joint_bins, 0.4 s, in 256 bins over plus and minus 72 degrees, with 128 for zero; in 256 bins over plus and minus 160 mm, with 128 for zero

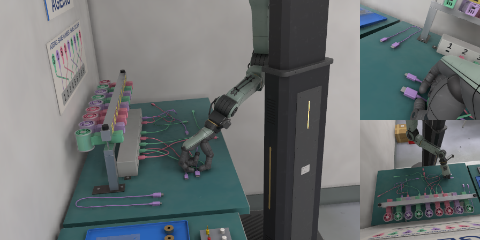R joints -112 -12 95 -26 -50 70, -43 416 -3, -26 16 -95, 50 86 1, 4, tips 22 40 128, 24 73 131, 8 52 89, -13 48 80. Torso joints 779. Base. Camera -1086 1090 713, 80 -47 -38, -53 -84 -7

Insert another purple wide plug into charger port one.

128 128 128 128 128 128 0 128 131 128 129 122 128 128 128 128 128 128 128 128 128 128 128
